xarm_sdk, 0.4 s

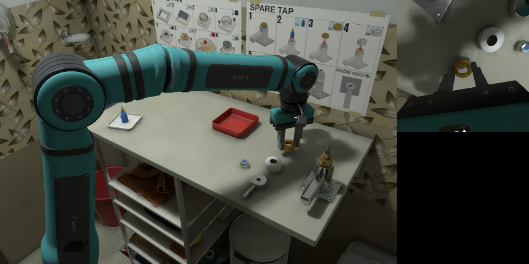R 547 -470 37, 0 1 -100, -56 83 0, 39. Camera -261 -525 629, 76 32 -56, 34 -94 -7
arm.set_servo_cartesian([547.0, -470.1, 36.6, 179.8, 0.2, -145.9])
arm.set_gripper_position(298)

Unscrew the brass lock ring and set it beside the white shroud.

arm.set_servo_cartesian([546.7, -470.2, 13.8, 180.1, 0.0, -148.1])
arm.set_gripper_position(222)
